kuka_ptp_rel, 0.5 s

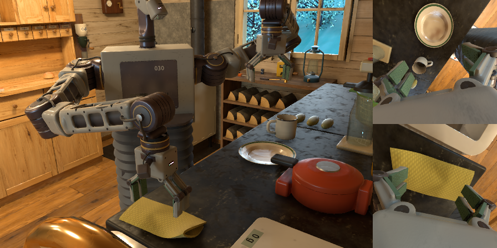R joints 80 10 -70 67 74 -102 93, 653 9 948, 0 1 -100, -64 -77 -1, 112. L joints 53 113 -18 133 127 -106 34, 288 398 1153, 0 0 -100, 0 -100 0, 112. Torso joints 279. Camera 1309 7 1383, -94 10 -34, 12 99 -3

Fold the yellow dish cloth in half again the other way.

R: PTP_REL {A1 -1.02, A2 -1.32, A3 -0.63, A4 -2.17, A5 -1.10, A6 1.50, A7 -0.24}
R: GRIP(98.0)
